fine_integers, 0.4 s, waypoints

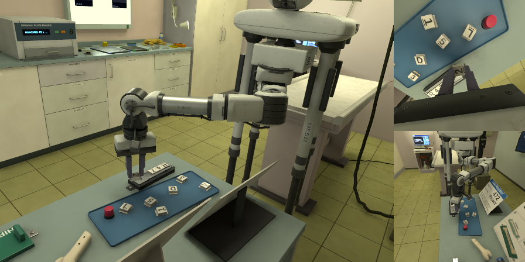R 768 -221 78, 1 -1 -100, 82 -57 1, 25. Camera 1306 279 552, -80 -44 -41, -52 85 8
76775,-22089,7750,27785,14436,64,2479

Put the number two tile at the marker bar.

76030,-24458,6287,30505,7088,6,1879
